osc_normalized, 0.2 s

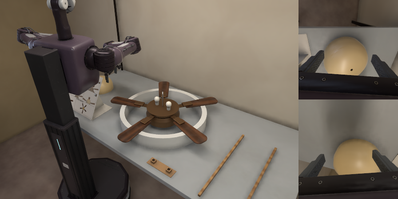R 525 131 135, 22 23 -95, -97 -3 -23, 110. L 498 366 166, 29 -14 -95, 92 -22 32, 110. Base. Camera -765 -961 944, 73 43 -53, 48 -87 -4

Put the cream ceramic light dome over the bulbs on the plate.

[-0.002, 0.003, -0.005, 0.000, 0.000, 0.000, -1.00, 0.078, 0.052, -0.139, -0.147, 0.113, 0.205, -1.00, 0.000, 0.000, 0.000]
